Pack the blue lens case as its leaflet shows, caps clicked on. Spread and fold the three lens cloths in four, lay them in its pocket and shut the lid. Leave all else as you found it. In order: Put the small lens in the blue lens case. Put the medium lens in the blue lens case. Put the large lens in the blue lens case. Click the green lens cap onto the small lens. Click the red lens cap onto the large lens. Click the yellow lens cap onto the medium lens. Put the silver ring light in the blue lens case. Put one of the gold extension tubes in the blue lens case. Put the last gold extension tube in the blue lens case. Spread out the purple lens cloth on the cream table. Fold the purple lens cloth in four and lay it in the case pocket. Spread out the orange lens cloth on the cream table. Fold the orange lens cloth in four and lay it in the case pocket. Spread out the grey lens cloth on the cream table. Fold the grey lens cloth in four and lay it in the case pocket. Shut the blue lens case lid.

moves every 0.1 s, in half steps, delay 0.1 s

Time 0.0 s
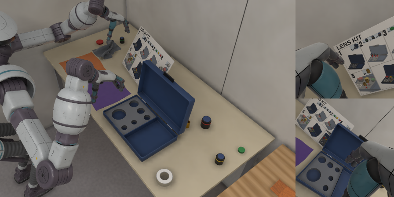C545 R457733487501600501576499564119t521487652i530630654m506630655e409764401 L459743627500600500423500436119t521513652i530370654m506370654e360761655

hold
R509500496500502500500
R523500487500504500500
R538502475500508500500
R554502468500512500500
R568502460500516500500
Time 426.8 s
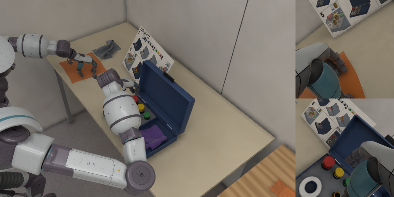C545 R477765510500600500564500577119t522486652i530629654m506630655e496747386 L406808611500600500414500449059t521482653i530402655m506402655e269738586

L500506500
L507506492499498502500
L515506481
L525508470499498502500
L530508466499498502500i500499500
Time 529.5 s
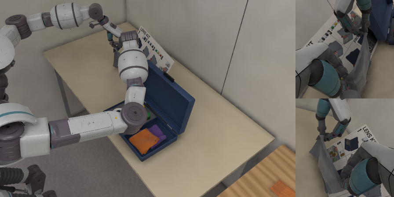C545 R481762585500600500517500599000t521554652i529568655m506564654e487735449 L456765621500600499401500517000t521448652i530432654m506436653e321719603

R468520471e507512474 L471526477
R466520470e507514474 L469520474
R466524470 L467520473
R468524471 L467520473
R470524472 L468520476500502500500
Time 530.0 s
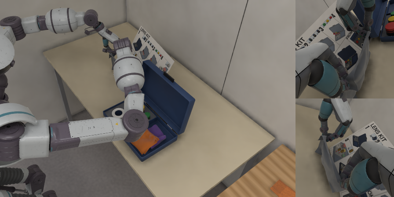C545 R472768578500600500517500599000t521554652i529568655m506564654e489739443 L448771615500600500401500516000t521448652i530431654m506436653e312722603

R471526473 L469522474
R470528475 L469526474
R470528475 L470526475
R470528475 L470526477e470498497
R469530474 L470528475
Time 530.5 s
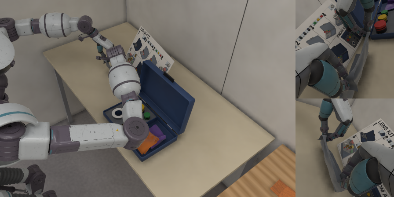C545 R464775571500600500517500599000t521554652i529568655m506564654e489745437 L440777608500600500401500517000t521448652i530431654m506436653e302724602

R469528474 L470526475
R470530472 L469528474
R470526475e502512480 L470526477
R470528475 L470526477
R470528475 L470528475
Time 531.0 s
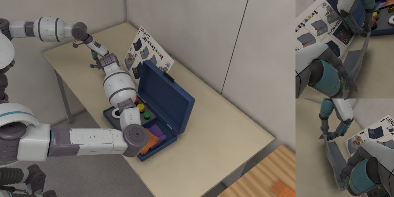C545 R456782564500600500517500599000t521554652i529568655m506564654e489750431 L432785601500600500401500517000t521448652i530431654m506436653e294725601

R470530472 L470526475
R471526473 L470526475
R470528475 L470526477
R469526474 L470524475
R470526472 L469522474
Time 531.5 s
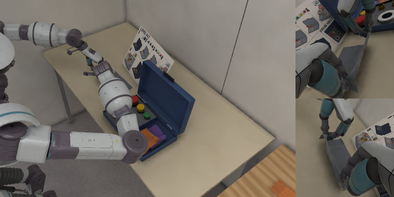C545 R448789558500600500517500599000t521554652i529568655m506564654e488755427 L425791595500600500401500517000t521448652i530431654m506436653e286726599

R470526472e498512483 L467520473e470492493
R468524471 L468518471
R468524471 L467518473
R467524473 L469518474
R474520477 L471516477
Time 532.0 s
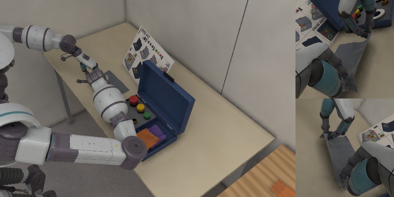C545 R439797549500600500517500599000t521554652i529568655m506564654e487760422 L415798587500600500401500517000t521448652i530431654m506436653e278725597

R478518481 L476514482
R483514486 L483510486
R488508489 L488508489
R494504494
hold
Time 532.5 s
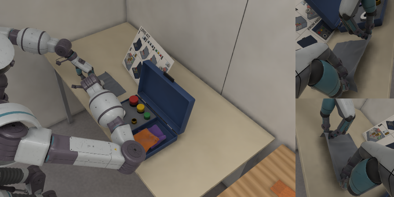C545 R433801545500600500517500599000t521554652i529568655m506564654e486764419 L410801582500600500401500517000t521448652i530431654m506436653e273725595

hold
hold
hold
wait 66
R501504498 L499504502
R499506497 L499508502
